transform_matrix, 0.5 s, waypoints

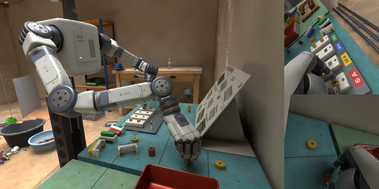R 691 -259 829, 0 0 -100, 79 -61 0, 7, tips 15 31 125, 15 64 125, 6 43 74, -10 40 66, -21 39 60. L 407 100 849, 0 -2 -100, -4 100 -2, 4, tips 15 -32 124, 16 -58 125, 7 -45 63, -10 -43 56, -22 -42 51. Base. Camera 734 -684 1138, -38 89 -25, 92 38 -5
right matrix: 0.615 0.789 0.001 0.691 0.789 -0.615 0.000 -0.259 0.000 0.001 -1.000 0.829; gripper: 0.007; thumb: 0.015 0.031 0.125; index: 0.015 0.064 0.125; middle: 0.006 0.043 0.074; ring: -0.010 0.040 0.066; little: -0.021 0.039 0.060
left matrix: -0.999 -0.041 0.003 0.407 -0.041 0.999 -0.019 0.100 -0.002 -0.019 -1.000 0.849; gripper: 0.004; thumb: 0.015 -0.032 0.124; index: 0.016 -0.058 0.125; middle: 0.007 -0.045 0.063; ring: -0.010 -0.043 0.056; little: -0.022 -0.042 0.051
base: 0.000 0.000 0.000

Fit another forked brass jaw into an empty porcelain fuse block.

right matrix: 0.615 0.789 0.000 0.691 0.789 -0.615 0.000 -0.259 0.000 0.000 -1.000 0.828; gripper: 0.000; thumb: 0.016 0.039 0.123; index: 0.017 0.056 0.124; middle: 0.006 0.043 0.073; little: -0.021 0.039 0.059
left matrix: -0.999 -0.038 0.003 0.407 -0.038 0.999 -0.018 0.100 -0.002 -0.018 -1.000 0.858; gripper: 0.011; thumb: 0.015 -0.029 0.124; index: 0.015 -0.065 0.125; ring: -0.011 -0.042 0.056; little: -0.021 -0.041 0.051
